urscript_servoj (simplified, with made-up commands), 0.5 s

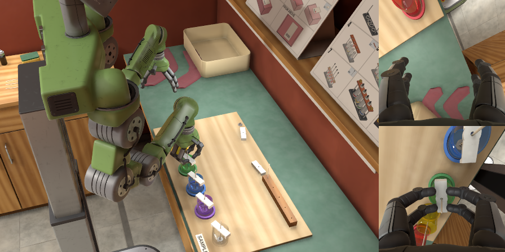R joints -45 -25 72 54 136 125 -22, 351 77 78, 0 0 -100, -92 -40 0, 16, tips 19 -17 130, 18 15 130, -18 16 130, -18 -16 130. L joints 46 -26 80 58 121 147 44, 344 475 162, 0 0 -100, -87 50 0, 126, tips 18 74 147, 18 -74 146, -18 -74 147, -18 74 147. Torso joints 825. Base. Camera 13 -1109 1301, 21 73 -65, 96 -30 -2
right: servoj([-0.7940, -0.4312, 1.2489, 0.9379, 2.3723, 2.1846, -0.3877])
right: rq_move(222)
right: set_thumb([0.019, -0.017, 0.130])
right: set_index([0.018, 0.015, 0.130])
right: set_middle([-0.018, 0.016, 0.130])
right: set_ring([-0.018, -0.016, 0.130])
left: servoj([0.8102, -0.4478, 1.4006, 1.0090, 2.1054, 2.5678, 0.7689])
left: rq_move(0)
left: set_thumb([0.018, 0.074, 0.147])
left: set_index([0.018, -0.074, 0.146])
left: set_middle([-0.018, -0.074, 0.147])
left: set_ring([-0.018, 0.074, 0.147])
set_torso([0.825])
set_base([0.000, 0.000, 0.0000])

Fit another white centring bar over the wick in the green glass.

right: servoj([-0.7953, -0.4315, 1.2382, 0.9436, 2.3795, 2.1721, -0.3781])
right: rq_move(208)
right: set_thumb([0.019, -0.020, 0.130])
right: set_index([0.018, 0.018, 0.131])
right: set_middle([-0.018, 0.019, 0.130])
right: set_ring([-0.018, -0.020, 0.130])
set_base([0.000, 0.000, -0.0002])
